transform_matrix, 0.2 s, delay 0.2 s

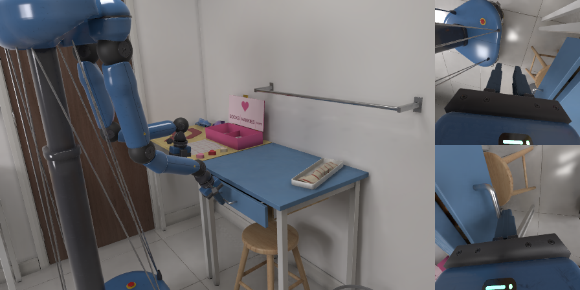R 496 -109 704, 48 1 -87, -87 -1 -48, 0. L 383 72 833, -14 0 -99, 99 1 -14, 26. Base. Camera -260 -1412 1431, 48 83 -29, 85 -52 -7
right matrix: 0.009 -0.875 0.485 0.496 -1.000 -0.006 0.008 -0.109 -0.004 -0.485 -0.875 0.704; gripper: 0.000
left matrix: -0.009 0.990 -0.139 0.383 1.000 0.008 -0.003 0.072 -0.001 -0.139 -0.990 0.833; gripper: 0.026
base: 0.000 0.000 0.000

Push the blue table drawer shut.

right matrix: 0.000 -0.869 0.495 0.509 -1.000 0.002 0.004 -0.110 -0.004 -0.495 -0.869 0.705
left matrix: -0.009 0.990 -0.141 0.385 1.000 0.008 -0.002 0.072 -0.001 -0.141 -0.990 0.832
